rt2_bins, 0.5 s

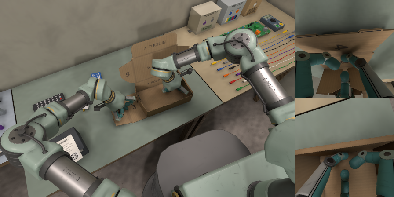R 513 -113 34, 2 -49 -87, -79 53 -32, 11, tips 0 2 146, 16 10 108, -16 10 108. L 506 171 14, 2 -39 -92, 89 43 -16, 11, tips 0 -3 144, 17 -10 108, -17 -9 108. Base. Camera 93 215 763, 49 -19 -85, -34 -94 1

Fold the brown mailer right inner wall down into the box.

0 128 129 118 128 128 128 215 128 127 128 128 128 128 128 128 128 128 128 128 128 128 128 197 128 129 128 128 128 128 128 128 128 128 128 128
